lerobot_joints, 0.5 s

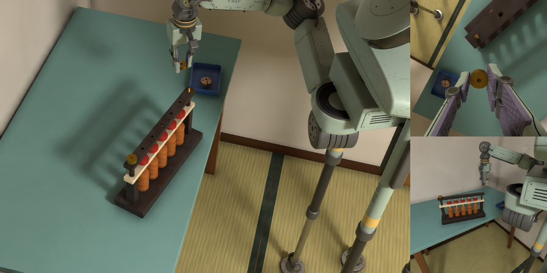R joints 96 108 -71 99 -69 106 -89, 566 -322 1010, 0 -1 -100, 99 14 0, 25. Torso joints 610. Base. Camera 886 1045 2300, -19 -63 -75, -98 21 7
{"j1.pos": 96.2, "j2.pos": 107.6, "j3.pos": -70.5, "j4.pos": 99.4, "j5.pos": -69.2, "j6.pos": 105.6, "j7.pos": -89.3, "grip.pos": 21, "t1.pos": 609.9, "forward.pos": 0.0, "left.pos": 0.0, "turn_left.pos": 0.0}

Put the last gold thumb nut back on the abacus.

{"j1.pos": 97.2, "j2.pos": 107.0, "j3.pos": -69.1, "j4.pos": 109.4, "j5.pos": -66.2, "j6.pos": 103.3, "j7.pos": -92.6, "grip.pos": 17, "t1.pos": 609.9, "forward.pos": 0.0, "left.pos": 0.0, "turn_left.pos": 0.0}
